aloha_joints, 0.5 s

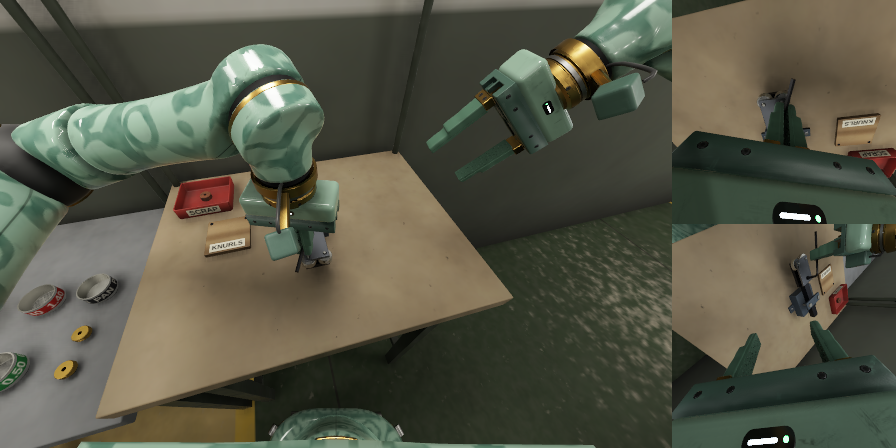R joints 105 59 -71 108 -85 93 25, 474 -170 201, 0 64 -77, 0 77 64, 70. L joints 101 23 -75 121 -131 127 45, 388 52 98, 3 -3 -100, 13 99 -2, 4. Torso joints 241. Base. Camera 185 0 391, 65 0 -76, 0 -100 0
[1.758, 0.407, -1.314, 2.115, -2.286, 2.216, 0.788, 0.03, 1.837, 1.022, -1.239, 1.881, -1.488, 1.629, 0.440, 0.64, 0.241, 0.000, 0.000, 0.000]

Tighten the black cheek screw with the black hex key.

[1.832, 0.476, -1.388, 2.076, -2.166, 2.149, 0.208, 0.00, 1.840, 1.022, -1.238, 1.880, -1.488, 1.632, 0.439, 0.64, 0.240, 0.000, 0.000, 0.000]
